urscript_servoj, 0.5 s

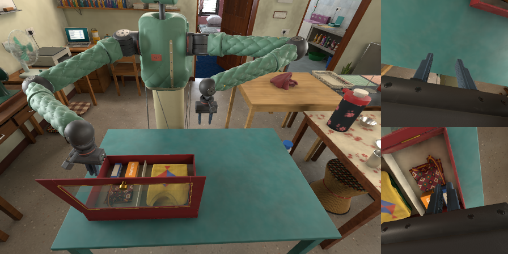R joints 74 44 -76 94 -106 94 -127, 846 -251 194, 4 -6 -100, -8 -100 5, 10. L joints 106 59 -118 136 85 -74 75, 539 237 214, 0 0 -100, 0 -100 0, 45. Torso joints 727. Base. Camera 1319 103 813, -77 6 -63, 5 100 3
servoj([1.2865, 0.7662, -1.3297, 1.6468, -1.8441, 1.6344, -2.2118]) # right
rq_move(232) # right
servoj([1.8464, 1.0347, -2.0534, 2.3683, 1.4845, -1.2988, 1.3125]) # left
rq_move(151) # left
set_torso([0.727])
set_base([0.000, 0.000, 0.0000])

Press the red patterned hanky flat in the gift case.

servoj([1.2716, 0.6254, -1.3806, 1.5238, -1.8799, 1.6287, -2.2497]) # right
rq_move(255) # right
servoj([1.8468, 1.0354, -2.0533, 2.3693, 1.4842, -1.2986, 1.3128]) # left
set_base([0.000, 0.000, 0.0002])
